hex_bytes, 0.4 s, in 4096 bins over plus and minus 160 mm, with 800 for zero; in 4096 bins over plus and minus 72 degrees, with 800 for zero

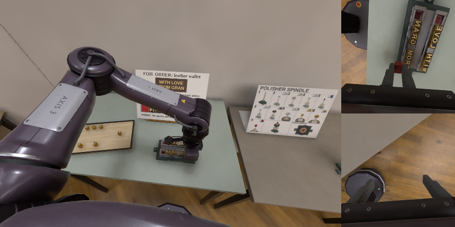R 658 569 -39, 0 100 0, 83 0 -56, 110. L 78 554 236, 0 100 0, 1 0 100, 16. Base. Head 11 49. Camera 654, 0 75 66, 100 0 0

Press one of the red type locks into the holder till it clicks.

800800800800800800000C25B2782A7827FD86CFFF800800800800800
